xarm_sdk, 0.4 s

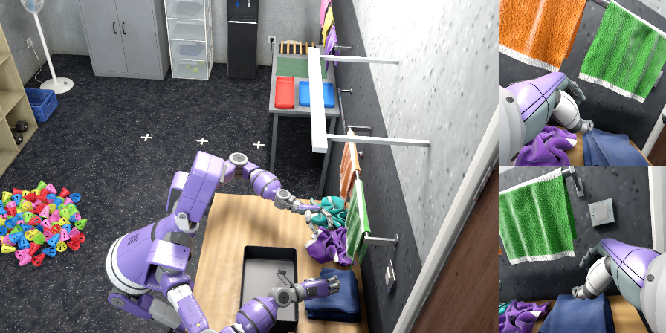R 663 -124 996, 44 73 -53, 88 -22 42, 46, tips 15 17 124, 21 77 125, 4 77 125, -13 78 121. L 657 143 976, 47 -78 -41, -86 -31 -40, 46, tips 15 -17 124, 21 -77 125, 4 -78 125, -12 -78 122. Base. Camera 443 -1117 2391, -6 75 -66, 99 10 2
right.set_servo_cartesian([663.3, -124.0, 995.7, 141.4, -47.5, 106.2])
right.set_gripper_position(405)
right.move_thumb(14.9, 16.6, 124.5)
right.move_index(21.0, 77.2, 125.4)
right.move_middle(3.7, 77.3, 125.0)
right.move_ring(-12.5, 77.9, 121.2)
left.set_servo_cartesian([657.4, 143.2, 976.4, -135.7, -54.7, -108.9])
left.set_gripper_position(404)
left.move_thumb(14.8, -16.7, 124.0)
left.move_index(20.7, -77.2, 125.0)
left.move_middle(4.1, -77.5, 125.0)
left.move_ring(-12.4, -77.7, 121.6)
base.move(0.0, 0.0, 0.0)

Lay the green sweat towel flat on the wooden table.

right.set_servo_cartesian([678.6, -123.7, 1006.5, 139.3, -62.9, 111.7])
right.set_gripper_position(408)
right.move_thumb(15.0, 15.9, 124.5)
right.move_index(21.0, 77.7, 125.4)
right.move_middle(3.7, 77.4, 125.0)
right.move_ring(-12.5, 78.1, 121.2)
left.set_servo_cartesian([671.5, 154.3, 985.7, -124.2, -70.3, -123.9])
left.set_gripper_position(402)
left.move_thumb(14.9, -16.5, 124.0)
left.move_index(20.7, -77.3, 125.0)
left.move_middle(4.1, -77.6, 124.9)
left.move_ring(-12.4, -78.2, 121.7)
